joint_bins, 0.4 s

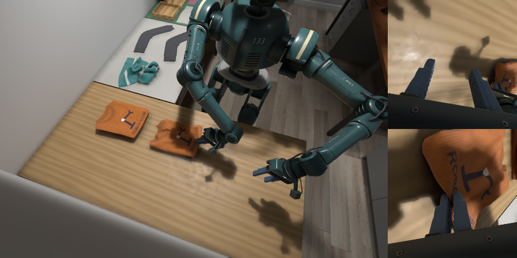R joints 85 -19 -124 63 -95 100 -110, 434 -3 827, 16 -67 -72, 16 -70 69, 6. L joints 78 71 -86 98 -74 61 35, 482 307 919, 19 -45 -87, 20 -85 48, 51. Torso joints 387. Base. Camera 813 182 1673, -43 -25 -87, -51 86 1

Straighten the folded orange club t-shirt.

127 126 127 125 128 129 128 17 127 127 128 126 131 128 126 118 128 128 128 128
